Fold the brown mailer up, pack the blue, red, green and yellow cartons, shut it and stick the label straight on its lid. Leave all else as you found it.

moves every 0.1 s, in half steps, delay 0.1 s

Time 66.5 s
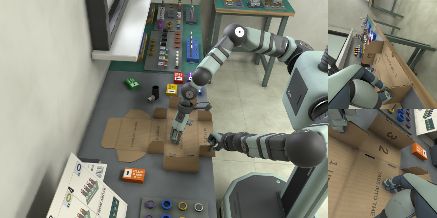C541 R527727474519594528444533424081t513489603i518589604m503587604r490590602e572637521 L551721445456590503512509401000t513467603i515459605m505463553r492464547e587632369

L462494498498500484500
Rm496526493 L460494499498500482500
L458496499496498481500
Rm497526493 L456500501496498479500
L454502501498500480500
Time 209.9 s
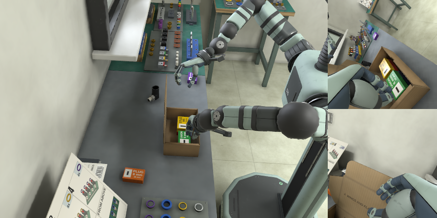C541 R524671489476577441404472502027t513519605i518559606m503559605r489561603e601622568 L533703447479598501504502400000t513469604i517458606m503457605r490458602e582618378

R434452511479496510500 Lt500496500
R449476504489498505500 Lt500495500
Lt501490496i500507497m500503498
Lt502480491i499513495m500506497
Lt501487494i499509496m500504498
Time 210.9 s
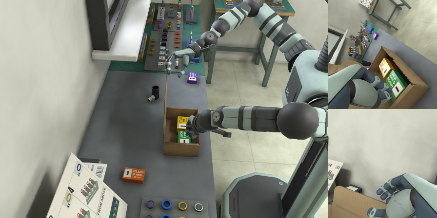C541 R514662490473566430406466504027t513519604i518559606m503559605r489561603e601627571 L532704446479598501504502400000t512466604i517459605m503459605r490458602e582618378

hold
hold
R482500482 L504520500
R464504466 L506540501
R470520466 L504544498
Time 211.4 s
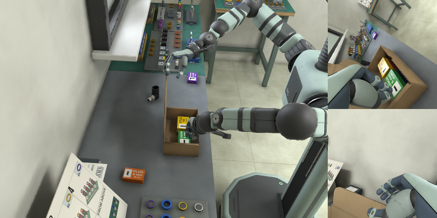C541 R512662487473566430406466504027t513519604i518559606m503559605r489561603e599627569 L533707446479598501504502400000t512466604i519459605m503459605r490458602e581619378

R488536479 L502534500
R501542488e481528494 L504524502500502500500
R505540491e482528496 L504516502
R505526494 L504512500
hold
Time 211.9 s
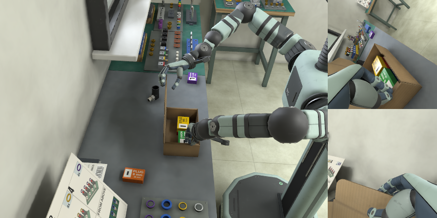C541 R509671482473566430406466504027t513519604i518559606m503559605r489561603e592631565 L533713447479598502503502400000t511467604i518462604m503460605r490458602e578623379

L502512496
Lt501496498i501497501
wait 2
R500498500 Lt501496499i501496501
hold
R500498500 Lt500497499
hold
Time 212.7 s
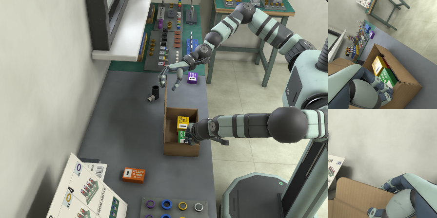C541 R509672482473566430406466504027t513519604i518559606m503559605r489561603e592632565 L532713447479598502503502400000t511467604i518462604m503460605r490458602e578623379

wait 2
Rt500503500i500495500m500496500r500495500
Rt500505500i500494500m500495500r500494500
Ri500494500m500494500r500494500 Li501495501
Rt500504500i500493500m500494500r500494500
Rt500504500i500493500m500494500r500494500
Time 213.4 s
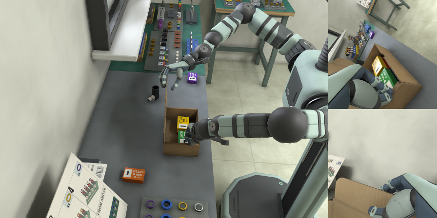C541 R509672482473566430406466504019t513523604i518555606m503555606r489555603e592632565 L532713447479598502503502400000t510468604i518463604m503460605r490458602e578623379

Ri500493499m500494499r500494500
Rt500504500i500493499m500494499r500494499
Rt500504500i500493500m500495500r500494499
Rt500504500m500496500r500494500
Rt499504500m500496500
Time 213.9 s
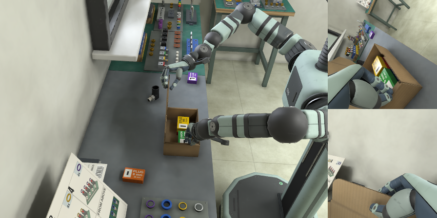C541 R509672482473566430406466504005t513528604i518546606m503546605r489547602e592632565 L533713447479598502503502400000t510468604i518463604m503460605r490458602e578623379

Ri500498499 Lt500497499
Rt501514495i499490496m500497498r500495500 Li502494502
Rt504528486i498482491m500494496
Rt506537476i497475486m501491494
Rt505535478
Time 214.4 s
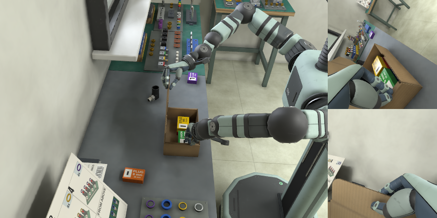C541 R509672482473566430406466504000t513532604i518544606m503542604r489540603e592632565 L532713447479598502503502400000t510468604i518462604m503460605r490458602e578623379

Ri497473485m501490494r502493496 Li501495501
Rr502492496
Rr502493496 L505512494
hold
R506498501502500504500
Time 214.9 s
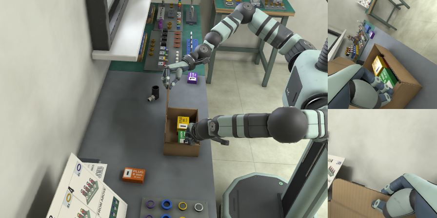C541 R509672482473566430406466504000t514533604i518543606m503541604r488538602e592632565 L532713447479598502503502400000t510468604i518462604m503460605r490458602e578623379

R514498500500502514500
R522500499501502522500
R526504499501500528500
R530506497502498532500m501492496r502495497
R532512498502500536500
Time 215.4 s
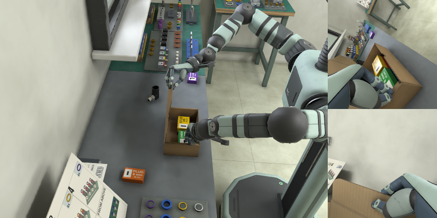C541 R512672482464562431412453504000t514533604i518543606m503541603r489538602e593635568 L532713447479598502503502400000t510468604i518462604m503460605r490458602e578623379

R533516496502500538500
R530520497502500538500
R527526497502502536500 Li502495501
R523532497502502536500 Li502495501
R516538498502500536500e479584488 Li502495501
